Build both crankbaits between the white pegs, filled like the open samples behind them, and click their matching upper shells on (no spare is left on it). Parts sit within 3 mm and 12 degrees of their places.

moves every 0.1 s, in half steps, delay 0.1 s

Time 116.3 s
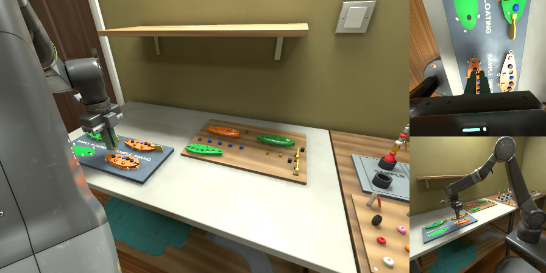C532 R420593381501600500540500592007e444485306

R478512501
R496508500
R501504498
hold
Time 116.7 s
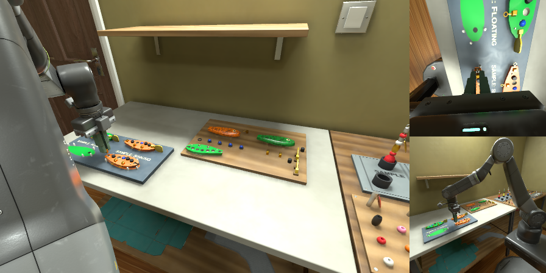C532 R417595381500600500539499592007e442486307

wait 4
R504498498
hold
hold
hold
R500504500
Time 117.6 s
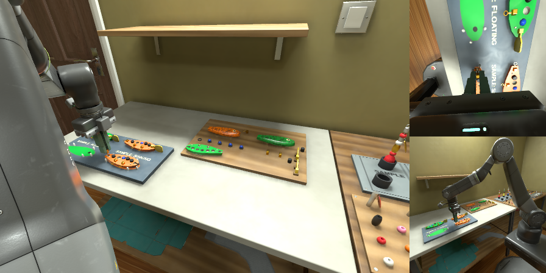C532 R417595381500600500539499592007e442486307

R498510499
R499512497
R501510498
R501508498
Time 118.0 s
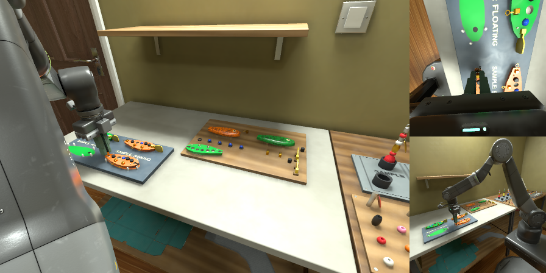C532 R417598381500600500539499592007e442487308

R501506498
hold
hold
hold
R501502498
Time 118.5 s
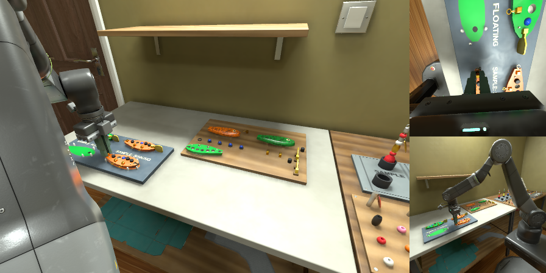C532 R417599381500600500539499592007e441487309

R501504498500500500510
R501502498500500500507
hold
hold
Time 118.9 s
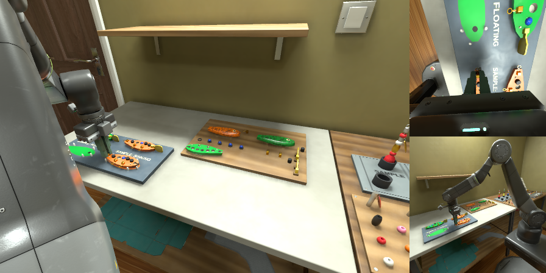C532 R417600381501600500539500592008e441488309

hold
hold
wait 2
R501490498
R507482497500500500506
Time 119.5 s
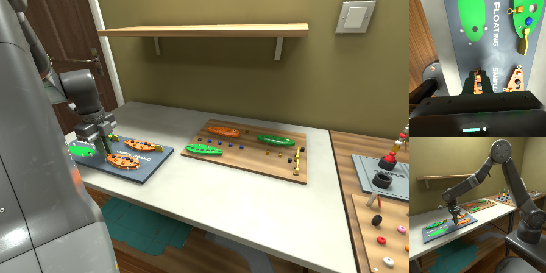C532 R417599381501600500539500592014e441487309

R525474494500502500500
R549470490500506500500
R582476485500514500500
R608484482500524500500
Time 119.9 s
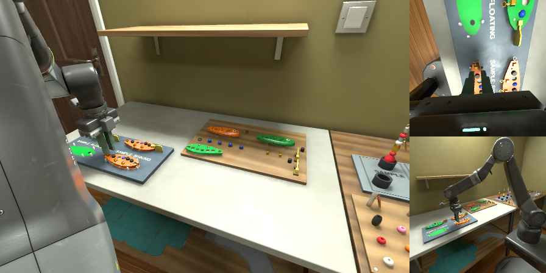C532 R425594380500600500542500591020e448483305

R620492480500534500500
R626496479500540500500
R629496478500544500500
R629496478500546500500
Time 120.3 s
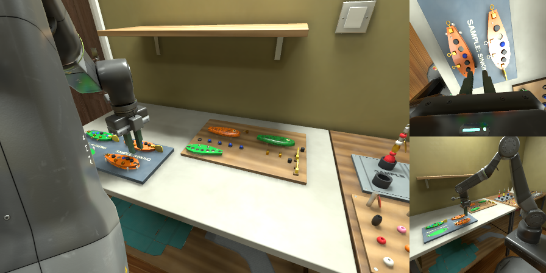C532 R451593376500600500565500576020e460479300

R627498477501546498500
R627498477499546497500
R629498478498546499500
R628496480500546500500
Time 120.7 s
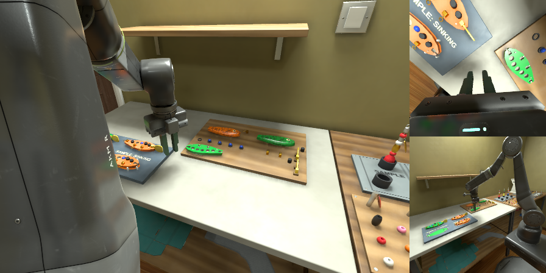C532 R479592371500600500587500549020e470478298

R628496480501546498500
R628498480499546497500
R628498480499546497500
R628498480501546498500
